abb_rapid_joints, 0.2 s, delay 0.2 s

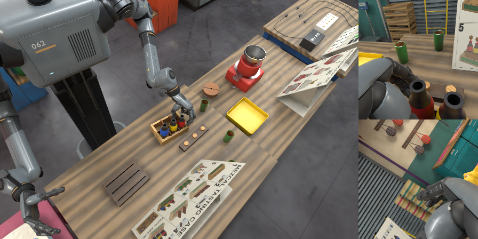R joints -30 12 1 101 -32 33 138, 459 -284 218, 60 79 14, 80 -60 0, 96, tips 17 -13 122, 29 106 123, 6 107 125, -18 107 121. L joints -38 45 -19 123 -18 -38 103, 389 299 85, 32 -36 -88, -76 -65 -1, 52, tips 17 -12 123, 27 -81 125, 6 -81 124, -13 -40 65. Torso joints 817. Camera 748 -98 979, -35 38 -86, 63 78 8
T_ROB_R: MoveAbsJ [-29.9,12.4,1.1,101.1,-31.7,33.2,138.2], vmax, fine, tool0;
T_ROB_R: g_MoveTo 96.0;
T_ROB_R: Set_thumb [16.9,-12.7,121.9];
T_ROB_R: Set_index [29.1,106.0,123.5];
T_ROB_R: Set_middle [5.6,107.0,124.6];
T_ROB_R: Set_ring [-18.0,106.8,121.1];
T_ROB_L: MoveAbsJ [-37.5,44.5,-19.4,123.4,-18.0,-37.7,102.8], vmax, fine, tool0;
T_ROB_L: g_MoveTo 52.3;
T_ROB_L: Set_thumb [16.9,-12.3,123.5];
T_ROB_L: Set_index [26.7,-81.0,125.0];
T_ROB_L: Set_middle [5.6,-81.1,124.4];
T_ROB_L: Set_ring [-13.1,-39.8,65.4];
Set_torso [816.9];

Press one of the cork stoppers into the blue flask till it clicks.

T_ROB_R: Set_thumb [16.8,-12.7,121.9];
T_ROB_R: Set_index [29.1,105.9,123.5];
T_ROB_L: MoveAbsJ [-40.5,48.0,-16.4,129.6,-14.3,-40.3,102.0], vmax, fine, tool0;
T_ROB_L: g_MoveTo 52.4;
T_ROB_L: Set_thumb [16.9,-11.7,123.5];
T_ROB_L: Set_index [26.8,-81.3,125.1];
T_ROB_L: Set_middle [5.6,-81.3,124.3];
T_ROB_L: Set_ring [-13.3,-39.9,66.2];
